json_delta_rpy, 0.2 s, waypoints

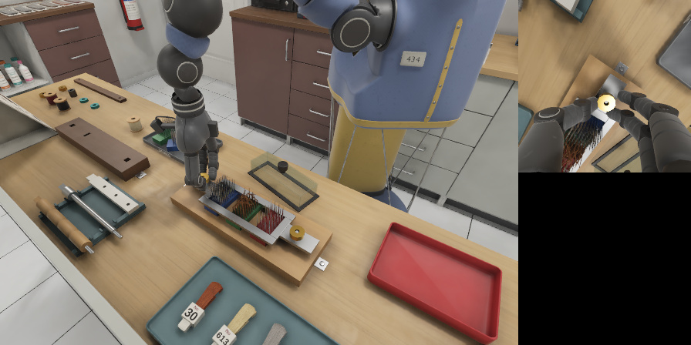R 548 -637 66, -1 1 -100, -100 9 1, 21, tips 0 -20 176, 15 31 180, -15 15 176. Base. Camera 1035 -487 512, -75 -3 -66, -3 100 -1

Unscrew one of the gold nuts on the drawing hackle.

{"arm": {"position": {"x": 0.7, "y": -2.4, "z": 1.8}, "rotation": {"roll": -0.4, "pitch": -0.6, "yaw": 16.4}, "grip": 0.02, "thumb": {"thumb_x": 0.0, "thumb_y": 16.8, "thumb_z": -6.9}, "index": {"index_x": 0.0, "index_y": -26.3, "index_z": -8.4}, "middle": {"middle_x": 0.0, "middle_y": -8.4, "middle_z": -2.5}}, "base": {"forward": 0.0, "left": -0.1, "turn_left": 0.0}}
